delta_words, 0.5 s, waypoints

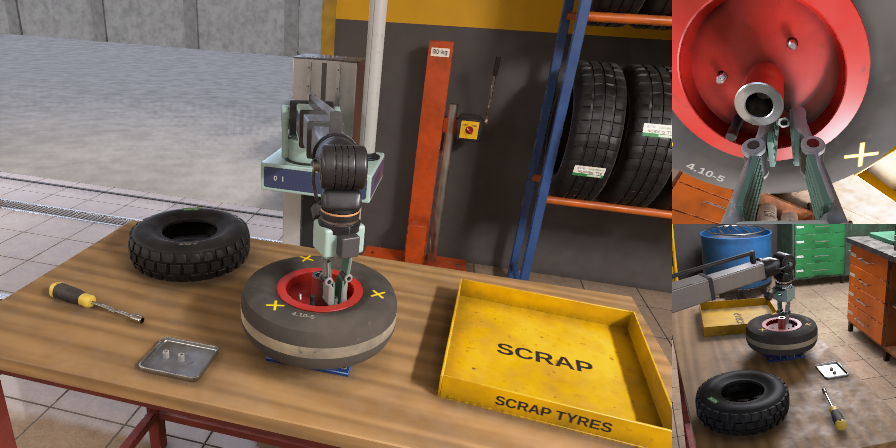R 23 460 779, 0 100 0, 91 0 42, 10. Base. Camera 586, 2 39 92, 100 -5 0

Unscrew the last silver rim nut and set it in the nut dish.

R right 0 ccw 19 close 10
